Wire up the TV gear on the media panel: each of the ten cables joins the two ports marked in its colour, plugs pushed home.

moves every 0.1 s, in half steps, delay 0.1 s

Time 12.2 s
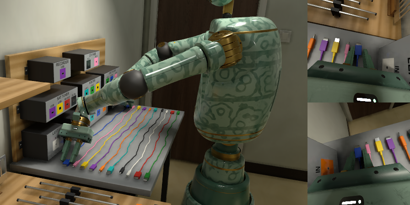C516 R474632660518574565596500473024e518548646 L431630489483575436403500526024e487556481

hold
hold
R503508497498500500476 L500502500500500500475
hold
R500508500
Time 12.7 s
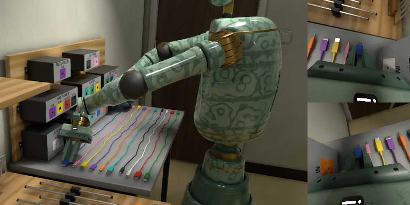C516 R475632660519573565596499473020e518548646 L431630489483574436403500526019e487556481

hold
hold
hold
R511486493 L512480499
R526464488499496502500 L529460499500504498500
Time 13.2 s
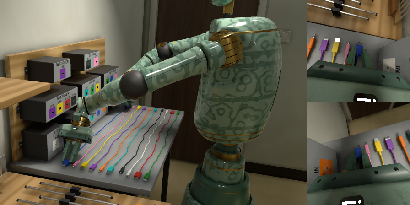C516 R475632659518574565596499473019e518548646 L431630489483574435403500526019e487556481

R553452481500486500500 L560454494500512500500
R582458473500478498500 L590462489500518500500
R593464468500472500500e528464557 L604472486500522498500
R593468468500470500500e528472549 L603478492500524498500
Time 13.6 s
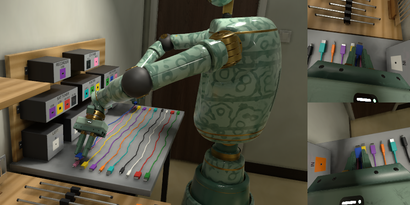C516 R487623654509574566599500486019e520539656 L445622488475574438407499536019e490551467

R573468471501468498500 L591480512500528498500
R551466474501464498500 L576482536500534498500
R515464478501462498500 L544490566500536500500
R486464485500462500500 L516496593500538500500
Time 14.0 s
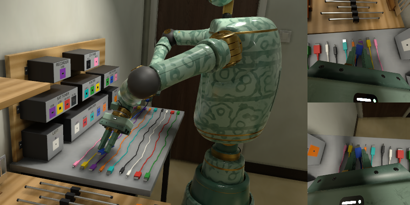C516 R501616647492574566599500512019e525532664 L463618492462575445418500557019e495548457

R470466486500462500500 L500496607500538500500
R468466487500462500500 L497496610500538500500
R470466484500462500500 L497498610502538500500e475510568
R470464484500462500500 L497498610502540500500
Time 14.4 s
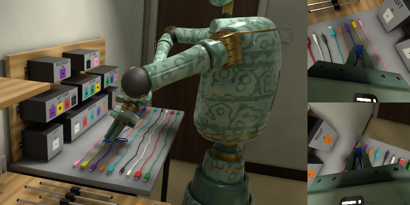C516 R495609644474575562592500539019e527529667 L463617515449574457436501577019e490551469

R468464485500462500500 L497496610502540500500
R468466485500462500500 L499498611502538500500
R470466484500462500500 L499498611500538502500
R470466484500462502500 L499498609500538502500
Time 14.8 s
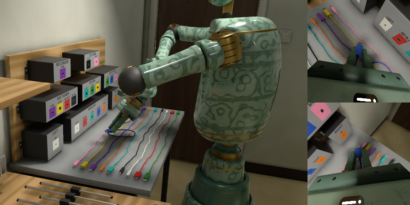C516 R488601641458575552577500563019e531526671 L463617539439575473461501592019e486554483

R472466484500462502500 L499496609502540500500
R472466484500462500500 L499496611502540500500
R471464482500462500500 L499496611502540500500
R471466482500462500500 L501498611502538500500
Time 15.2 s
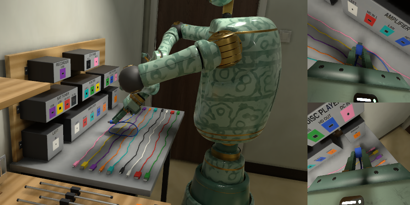C516 R481594638445574538557500582019e536523676 L463617562434574491488501599019e485555498

R471466482500462500500 L499498611502538500500
R468468485500464500500 L494498608502538501500
R457480492500470500500 L480504589502530501500
R448490496500476500500 L466510567502522500500
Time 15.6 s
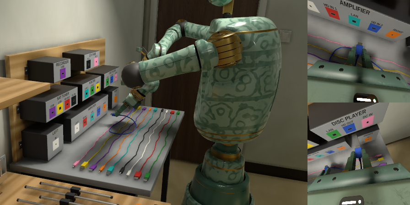C516 R474587635437574522533500595019e542520680 L462617586434574510515501599019e486555511

R451500501500484500500 L462512542502514500500
R462506505 L466510520
R477506505 L475508506
R486504503 L482504502
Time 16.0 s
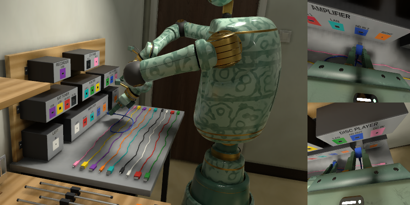C516 R464588635435574516523500597019e541520679 L455619594435574515523501597019e487554517

R494502501
L498500500
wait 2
R500500500
hold
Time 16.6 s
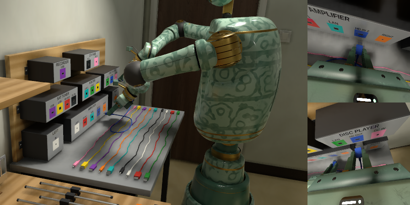C516 R463588636435574516524500597019e540520679 L453620594435574515523500597019e487555518

hold
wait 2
R492500502 L490496500
R485500506500500498500 L480496501e497488503
R481502506 L476496502502500500500
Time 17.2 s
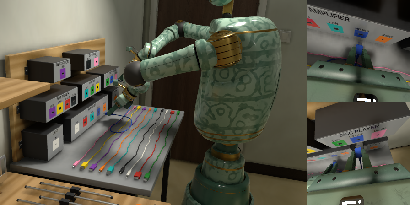C516 R462588636435574516524500597019e540521678 L452620594435574515523500597019e487554518

R483500506 L478494501
R485500506 L480496503
R484498504 L480498503500498502500
R484500504 L482498504
